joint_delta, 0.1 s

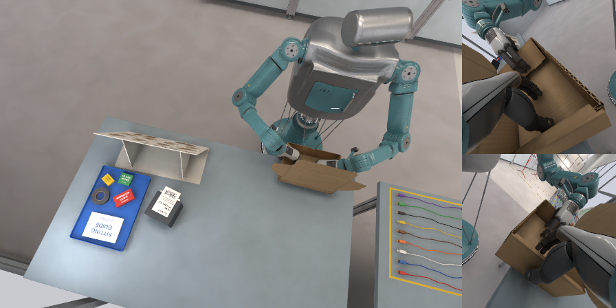R joints 45 34 -36 102 79 -83 -44, 451 -128 903, 0 5 -100, 5 100 5, 50, tips 15 15 125, 21 80 125, 4 81 125. L joints 50 21 -47 96 -113 78 144, 459 32 877, 2 0 -100, -6 100 0, 56, tips 15 -12 124, 21 -83 125, 4 -82 125. Torso joints 300. Base. Camera 978 -316 2056, -39 -7 -92, -24 97 3

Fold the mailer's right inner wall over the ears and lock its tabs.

R506500486498479493505495t500505500i500497500m500497500 L514503508521513522521496t502497500i500501501m500500500
